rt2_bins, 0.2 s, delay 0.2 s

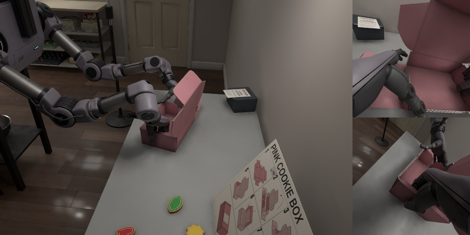R 627 -187 829, 2 -8 -100, 21 98 -7, 14, tips 14 26 125, 21 54 124, 5 56 123, -12 42 49, -28 41 51. L 696 8 851, -12 -75 -65, -99 3 15, 96, tips 19 38 106, 29 -132 105, 5 -133 105, -19 -133 102, -45 -125 81. Base. Camera 759 -1032 1506, -5 83 -56, 100 7 2

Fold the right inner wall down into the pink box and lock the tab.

0 135 130 148 118 118 131 254 128 128 128 128 128 128 128 128 128 128 128 128 128 128 128 129 127 134 129 132 129 0 127 128 128 128 128 128 128 128 128 128 128 128 128 128 128 128 128 128
